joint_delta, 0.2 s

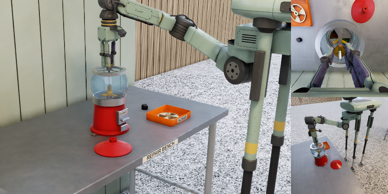R joints 18 108 -74 81 -74 108 -113, 717 228 301, 0 0 -100, -1 100 0, 27. Torso joints 611. Base. Camera -368 1381 645, 58 -75 -30, -79 -62 2

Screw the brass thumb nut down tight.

R506526470499530474781473 B500500500
